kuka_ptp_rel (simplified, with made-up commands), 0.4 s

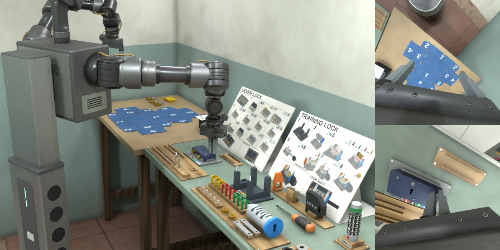R joints 87 47 -112 92 -67 -3 -59, 516 -385 850, 0 0 -100, 23 -97 0, 8. L joints 130 28 -128 90 -74 35 145, 561 293 1158, 0 0 -100, 0 100 0, 110. Torso joints 768. Base. Camera -1047 -1542 1609, 73 61 -31, 64 -77 0

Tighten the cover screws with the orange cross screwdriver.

R: PTP_REL {A1 -3.85, A2 1.05, A3 6.90, A4 -0.28, A5 -3.71, A6 -2.38, A7 45.38}
R: GRIP(0.0)
L: PTP_REL {A1 0.00, A2 0.05, A3 0.01, A4 0.06, A5 0.01, A6 -0.03, A7 0.02}
